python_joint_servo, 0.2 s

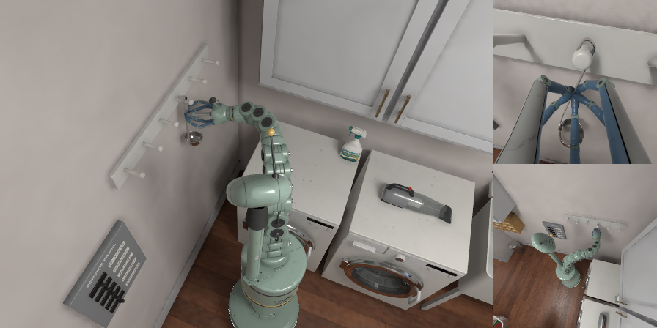R joints 15 4 2 19 66 23 57, 597 159 624, 58 75 -32, 40 -60 -69, 0, tips 0 -9 187, 8 -3 188, 1 1 183, -4 6 186, -10 -3 188. Torso joints 197. Camera -459 339 1840, 50 -22 -84, -38 -92 1
arm.servo_j([0.259, 0.072, 0.028, 0.327, 1.150, 0.408, 0.991])
arm.gripper.move(0.000)
arm.move_thumb(0.000, -0.009, 0.187)
arm.move_index(0.008, -0.003, 0.188)
arm.move_middle(0.001, 0.001, 0.183)
arm.move_ring(-0.004, 0.006, 0.186)
arm.move_little(-0.010, -0.003, 0.188)
torso.move(0.197)

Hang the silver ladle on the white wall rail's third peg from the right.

arm.servo_j([0.254, 0.070, 0.032, 0.335, 1.148, 0.404, 0.968])
arm.gripper.move(0.054)
arm.move_thumb(-0.002, 0.025, 0.167)
arm.move_index(-0.026, 0.003, 0.169)
arm.move_middle(-0.023, -0.023, 0.160)
arm.move_ring(0.020, -0.038, 0.146)
arm.move_little(0.037, 0.013, 0.155)
